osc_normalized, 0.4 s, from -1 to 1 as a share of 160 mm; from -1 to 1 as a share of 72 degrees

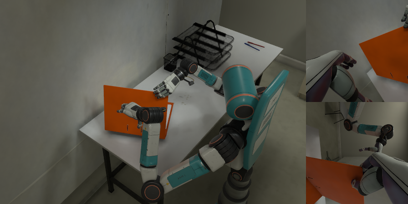R 513 38 303, 60 46 -66, -44 87 21, 0, tips 15 42 122, 21 54 121, 5 55 123, -13 55 119, -28 52 107. L 504 262 324, 34 -6 -94, -93 15 -34, 93, tips 15 10 122, 21 -103 119, 4 -105 123, -13 -106 120, -28 -102 98. Camera -258 1068 1434, 46 -58 -67, -78 -62 1

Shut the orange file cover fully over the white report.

[0.184, -0.357, 0.051, 0.050, 0.038, -0.036, 1.00, 0.000, 0.000, 0.000, 0.000, 0.000, 0.000, 0.000, 0.000, 0.000, 0.000, 0.000, 0.000, 0.000, 0.000, 0.000, 0.000, 0.000, 0.000, 0.000, 0.000, 0.000, -1.00, 0.000, 0.000, 0.000, 0.000, 0.000, 0.000, 0.000, 0.000, 0.000, 0.000, 0.000, 0.000, 0.000, 0.000, 0.000]
